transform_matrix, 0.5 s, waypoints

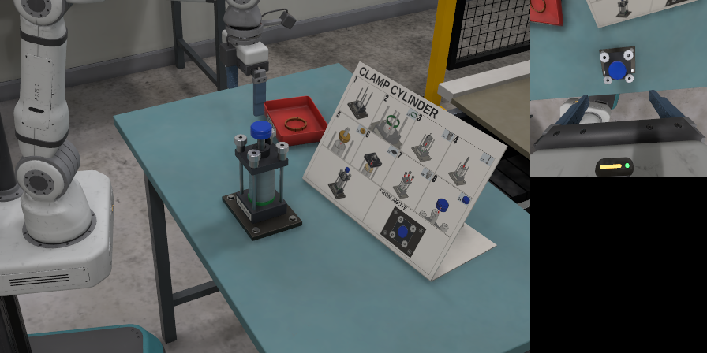R 479 -106 305, 0 0 -100, 32 -95 0, 110. Camera 336 -1386 1027, 12 81 -58, 99 -14 0
matrix: 0.948 0.317 -0.002 0.479 0.317 -0.948 0.002 -0.106 -0.002 -0.003 -1.000 0.305; gripper: 0.110

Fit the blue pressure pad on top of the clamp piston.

matrix: 0.949 0.316 -0.003 0.474 0.316 -0.949 0.001 -0.108 -0.003 -0.002 -1.000 0.317
